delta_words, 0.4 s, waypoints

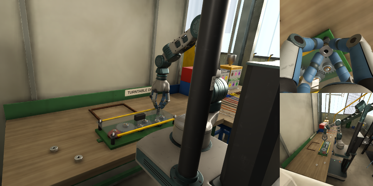R 135 366 957, 0 100 1, 78 1 -63, 24, tips 0 -21 157, 20 0 157, 0 22 158, -22 0 158. Base. Camera 443, 2 30 96, 100 -6 0

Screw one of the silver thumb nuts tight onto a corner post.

R left 1 away 1 ccw 4 open 24t500489500i513500499m500513499r488500499 B500500500
